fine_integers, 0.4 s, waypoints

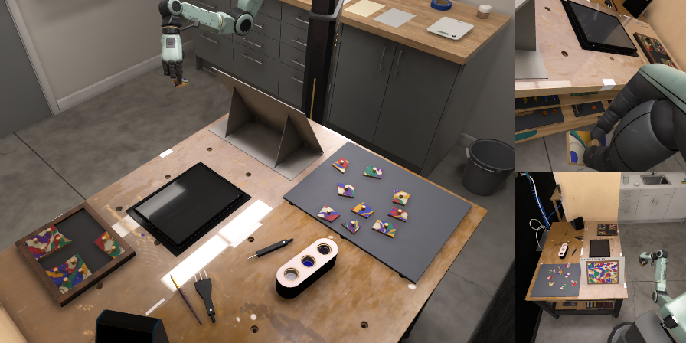R 357 565 144, 0 0 -100, -31 95 0, 2, tips 20 39 148, 22 67 150, 8 53 87, -13 49 77. Base. Camera -369 1863 1027, 21 -69 -69, -96 -30 0
35686,56537,14425,-4849,31035,59,183,1952,3894,14841,2174,6708,15034,801,5267,8677,-1312,4879,7667,0,0,0

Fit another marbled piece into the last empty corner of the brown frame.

35682,56585,14390,-4842,31031,42,0,1971,4046,14874,2197,6522,14978,799,5266,8665,-1315,4880,7658,10908,806,1543
